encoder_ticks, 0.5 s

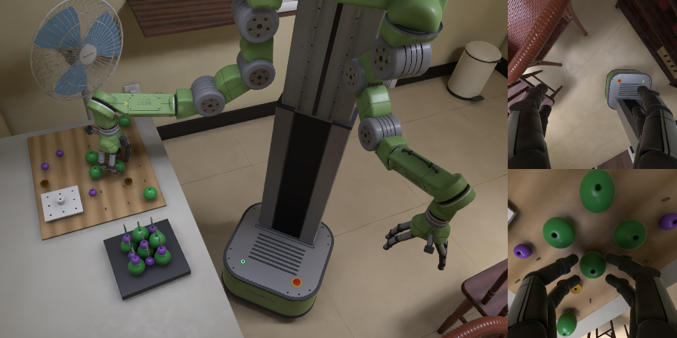R joints 56 -6 50 52 140 119 -100, 325 -554 872, 0 1 -100, -100 -7 0, 39, tips 18 -28 147, 18 28 147, -18 29 147, -18 -28 147. L joints 40 -38 80 71 59 -147 109, 334 410 987, 0 0 -100, 0 -100 0, 126, tips 18 74 147, 18 -74 147, -18 -74 147, -18 74 147. Torso joints 806. Base. Camera 1127 163 1993, -65 -19 -74, -37 93 8
2681,1982,2614,2639,3642,3397,912,39,18,-28,147,18,28,147,-18,29,147,-18,-28,147,2505,1612,2956,2851,2719,381,3286,126,18,74,147,18,-74,147,-18,-74,147,-18,74,147,806,0,0,2048

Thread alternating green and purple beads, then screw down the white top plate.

2682,1993,2583,2634,3663,3358,933,25,18,-19,147,18,20,147,-18,19,147,-18,-20,147,2504,1612,2956,2850,2718,381,3286,126,18,74,147,18,-74,147,-18,-74,147,-18,74,147,806,0,0,2048
